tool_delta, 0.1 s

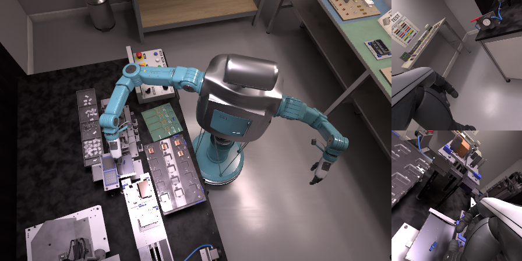R -307 1264 466, 0 100 0, 10 0 -99, 7, tips 17 31 106, 18 63 108, 6 43 74. L 657 1222 372, 0 100 0, 29 0 96, 39, tips 15 -10 124, 15 -84 125, 6 -44 74. Base. Camera 1634, 5 89 44, 100 -6 0

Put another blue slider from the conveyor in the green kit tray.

R500500505501500501501t500499500i500501500m500500499 L500500500500500500501t499501500i500501500m500500500
